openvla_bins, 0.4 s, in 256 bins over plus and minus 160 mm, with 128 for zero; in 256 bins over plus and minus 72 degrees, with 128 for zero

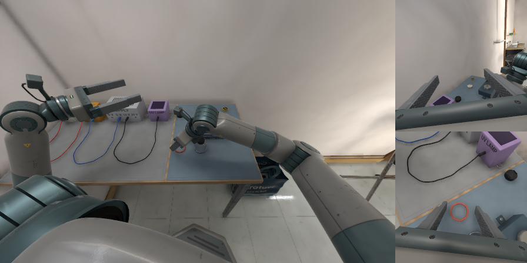R -86 50 618, -42 34 84, 61 -58 54, 79. L -243 -146 464, 75 -43 51, 66 55 -51, 128. Camera 527, 0 -68 -73

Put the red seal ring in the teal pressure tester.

127 137 137 128 128 128 157 128 128 128 128 128 128 255
